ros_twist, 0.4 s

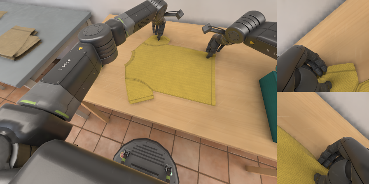R 693 -163 16, 0 0 -100, 100 0 0, 20, tips 15 28 125, 21 63 125, 4 63 125, -12 64 122, -27 65 109. L 777 116 16, 0 0 -100, -100 0 0, 20, tips 14 -28 125, 21 -63 125, 4 -63 125, -12 -63 122, -28 -63 109. Base. Head 18 51. Camera 152 24 434, 45 20 -87, 31 -95 -6

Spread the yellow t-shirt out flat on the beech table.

right_twist: {linear: {x: -0.012, y: 0.000, z: 0.000}, angular: {x: 0.00, y: 0.00, z: 0.00}}
right_gripper: {position: 0.005}
right_thumb: {thumb_x: -0.002, thumb_y: 0.016, thumb_z: 0.000}
right_index: {index_x: 0.000, index_y: -0.017, index_z: 0.000}
right_middle: {middle_x: 0.000, middle_y: -0.016, middle_z: 0.000}
right_ring: {ring_x: 0.000, ring_y: -0.019, ring_z: 0.000}
right_little: {little_x: 0.000, little_y: -0.016, little_z: 0.000}
left_twist: {linear: {x: -0.013, y: 0.001, z: -0.002}, angular: {x: 0.00, y: 0.00, z: 0.00}}
left_gripper: {position: 0.004}
left_thumb: {thumb_x: 0.000, thumb_y: -0.017, thumb_z: 0.001}
left_index: {index_x: 0.000, index_y: 0.016, index_z: 0.000}
left_middle: {middle_x: 0.000, middle_y: 0.016, middle_z: 0.000}
left_ring: {ring_x: 0.000, ring_y: 0.016, ring_z: 0.000}
left_little: {little_x: 0.001, little_y: 0.019, little_z: 0.000}
cmd_vel: {linear: {x: 0.000, y: 0.000}, angular: {z: 0.000}}
head: {pan: 0.00, tilt: 0.00}
